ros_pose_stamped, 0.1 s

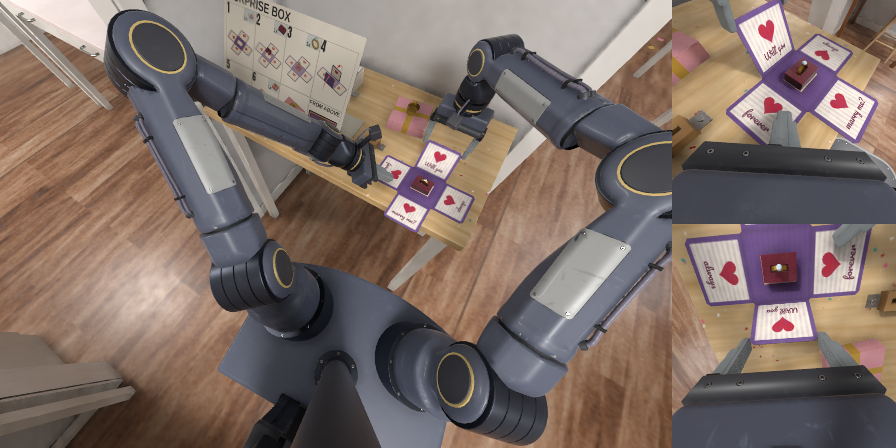R 572 -38 78, 1 0 -100, 13 99 0, 97. L 458 71 17, 35 -68 -64, -89 -46 0, 0. Base. Camera 28 26 592, 38 18 -91, 42 -91 0
right_pose: {position: {x: 0.5715, y: -0.0381, z: 0.0778}, orientation: {x: 0.067, y: 0.998, z: -0.002, w: 0.003}}
right_gripper: {position: 0.0966}
left_pose: {position: {x: 0.4578, y: 0.0706, z: 0.0167}, orientation: {x: 0.774, y: -0.470, z: 0.363, w: 0.222}}
left_gripper: {position: 0.0000}
base: {forward: 0.0000, left: 0.0000, turn_left: 0.000}

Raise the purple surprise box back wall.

right_pose: {position: {x: 0.5540, y: -0.0359, z: 0.0857}, orientation: {x: 0.066, y: 0.998, z: 0.000, w: 0.000}}
right_gripper: {position: 0.0941}
left_pose: {position: {x: 0.4578, y: 0.0710, z: 0.0151}, orientation: {x: 0.775, y: -0.470, z: 0.361, w: 0.221}}
left_gripper: {position: 0.0003}
